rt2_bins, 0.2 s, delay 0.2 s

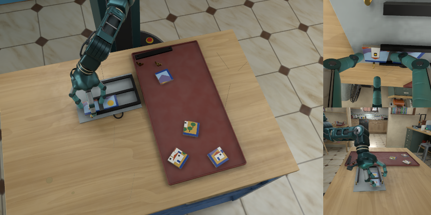R 406 -410 36, 44 -19 -88, 68 71 19, 69, tips 0 -43 152, 36 21 152, -37 21 152. Base. Camera 907 -517 1028, -32 29 -90, 58 81 5

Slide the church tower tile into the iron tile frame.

0 130 129 130 140 124 128 122 128 128 128 128 128 128 128 128 128 128 128 128
